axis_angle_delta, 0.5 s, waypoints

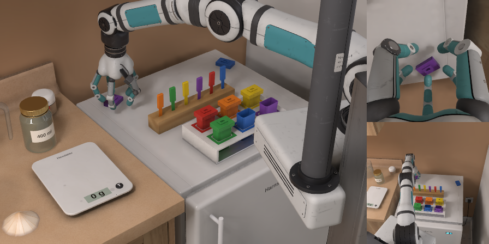R 687 427 41, 5 4 -100, 69 72 6, 66, tips 0 -41 147, 40 -13 146, 24 33 146, -24 33 146, -39 -13 146. Base. Camera -811 638 1001, 79 -22 -57, -27 -96 -1

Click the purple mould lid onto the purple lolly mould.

position: -0.4 0.1 -1.1; rotation: -0.71 0.58 0.39 1.3; gripper: 6.5; index: 0.1 0.0 0.0; middle: 0.0 0.0 0.0; ring: 0.0 0.0 0.0; little: 0.0 0.0 0.0
base: 0.0 0.0 0.0
